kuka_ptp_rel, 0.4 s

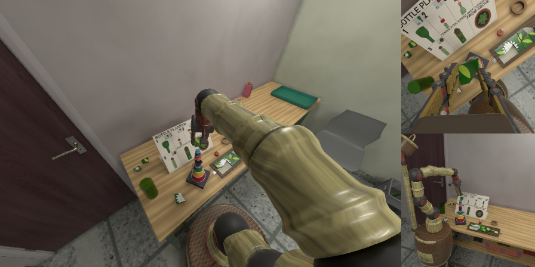R joints 23 -32 21 117 2 55 13, 380 -141 404, 30 -10 -95, -59 -80 -10, 37. Torso joints 173. Base. Camera 34 139 888, 54 -46 -70, -64 -77 0

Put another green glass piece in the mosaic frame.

PTP_REL {A1 13.09, A2 10.91, A3 -0.31, A4 -9.44, A5 -0.32, A6 4.83, A7 -30.20}
GRIP(32.8)
